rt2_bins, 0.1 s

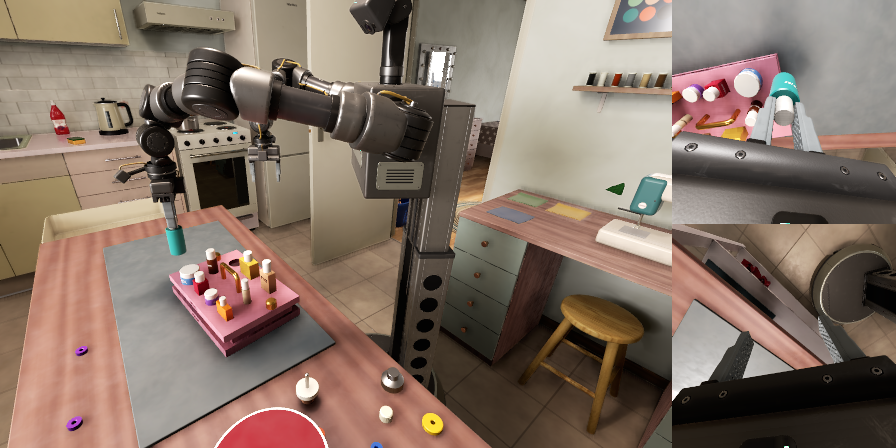R 448 -240 1042, 0 0 -100, -100 0 0, 80. L 632 168 1054, 1 1 -100, 29 -96 -1, 21. Base. Camera 249 952 1413, -5 -90 -43, -100 5 2

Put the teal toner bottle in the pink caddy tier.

0 128 128 128 128 128 128 70 111 125 135 128 128 128 219 128 128 128
